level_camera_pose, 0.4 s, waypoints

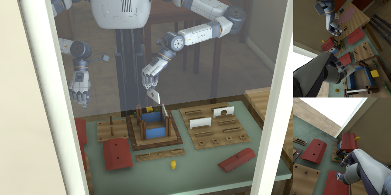R -287 865 1203, 0 100 0, -7 0 -100, 11, tips 15 28 125, 15 65 125, 6 43 74, -10 40 66, -21 39 59. L -13 846 1273, 1 99 -16, 91 6 42, 0, tips 18 -41 123, 18 -58 125, 6 -43 74, -10 -41 66, -22 -39 60. Base. Camera 1066, -2 57 82, 100 4 0
R428716551500600500493500400011t500500500i500500500m500500500r500500500l500500500 L497712568501599484591506542000t500500500i500500500m500500500r500500500l500500500 B500500500

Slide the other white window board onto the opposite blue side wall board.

R428716551500600500493500400012l501500498 L484717563499598482598504519000t501494498i500504499
